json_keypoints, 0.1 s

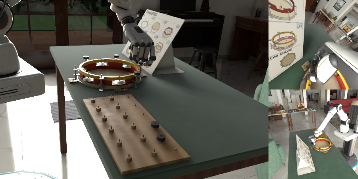R 671 -49 54, -1 0 -100, 8 -100 0, 16, tips 24 40 154, 25 90 157, 9 64 89, -14 60 80, -31 59 73. Base. Camera -146 -936 426, 61 69 -38, 76 -64 6
{"arm": {"points": [671.6, -48.9, 174.4, 669.2, -30.8, 54.4, 672.1, -66.9, 54.4], "thumb": [23.7, 39.8, 154.3], "index": [24.8, 90.5, 156.8], "middle": [9.2, 64.1, 89.1], "ring": [-13.9, 59.8, 80.1], "little": [-31.3, 59.3, 72.6]}, "base": [0.0, 0.0, 0.000]}

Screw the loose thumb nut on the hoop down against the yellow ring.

{"arm": {"points": [670.8, -49.6, 175.6, 662.7, -35.1, 55.5, 678.9, -65.5, 55.7], "thumb": [23.9, 41.5, 154.2], "index": [24.0, 91.0, 156.7], "middle": [9.2, 63.1, 97.1], "ring": [-13.9, 57.8, 89.1], "little": [-30.3, 56.2, 79.6]}, "base": [0.0, -0.1, 0.000]}
